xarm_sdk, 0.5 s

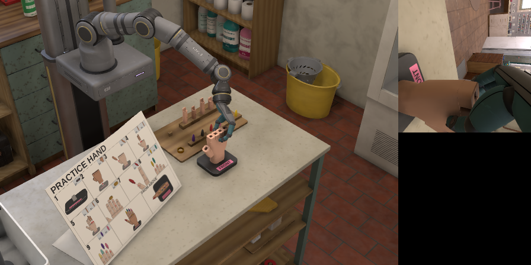R 662 84 120, -1 -62 -78, 100 0 -1, 22, tips 13 22 104, 18 56 105, 4 56 105. Base. Camera 1618 -879 1251, -57 52 -63, 67 74 0
arm.set_servo_cartesian([661.6, 84.4, 120.2, -179.1, 38.7, 90.7])
arm.set_gripper_position(231)
arm.move_thumb(12.8, 21.9, 104.2)
arm.move_index(17.9, 56.4, 105.1)
arm.move_middle(4.0, 56.4, 104.7)
base.move(0.0, 0.0, 0.0)

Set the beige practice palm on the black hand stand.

arm.set_servo_cartesian([661.7, 84.5, 116.8, -178.8, 38.3, 90.4])
arm.set_gripper_position(78)
arm.move_thumb(12.7, 25.9, 103.2)
arm.move_index(17.9, 53.4, 104.1)
arm.move_middle(4.0, 55.4, 103.7)
